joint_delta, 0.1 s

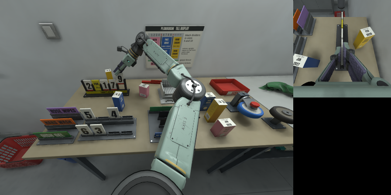R joints 31 102 -74 66 -48 83 -53, 823 196 166, -5 70 -71, 100 6 0, 5. Torso joints 595. Base. Camera 241 1 454, 76 1 -65, 1 -100 0

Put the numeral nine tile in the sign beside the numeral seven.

R510477490526488480496495 B500500500
